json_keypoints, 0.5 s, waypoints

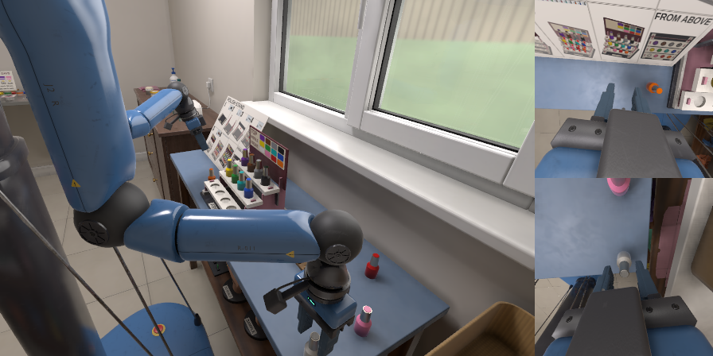R 341 -390 67, -1 0 -100, 11 -99 0, 42. L 384 424 133, 34 -3 -94, -11 -99 0, 34. Base. Camera 112 -607 535, 43 78 -46, 88 -47 3
{"right": {"points": [341.6, -390.3, 186.7, 337.4, -359.5, 66.8, 344.0, -420.7, 66.6]}, "left": {"points": [342.9, 428.4, 245.6, 381.1, 397.8, 132.8, 386.7, 451.1, 133.0]}, "base": [0.0, 0.0, 0.000]}

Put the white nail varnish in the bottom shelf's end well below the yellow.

{"right": {"points": [341.4, -390.0, 176.5, 339.9, -379.5, 56.5, 342.2, -400.9, 56.5]}, "left": {"points": [343.0, 428.4, 245.6, 381.1, 397.9, 132.8, 386.8, 451.1, 133.0]}, "base": [0.1, -0.1, 0.000]}
